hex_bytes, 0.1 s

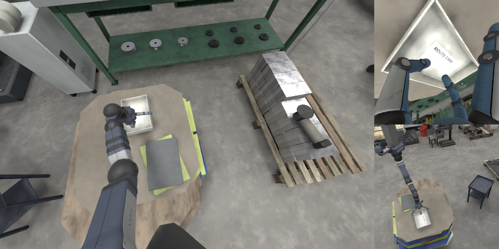R -340 715 325, -9 94 32, -24 -33 91, 39, tips 0 -28 146, 113 0 131, 0 28 146, -114 0 129. Base. Camera 1285, 0 93 36, 100 0 0

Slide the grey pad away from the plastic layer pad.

7EB7B57B67558227B7BBA80080080080B8007F3800800800800800800800800800
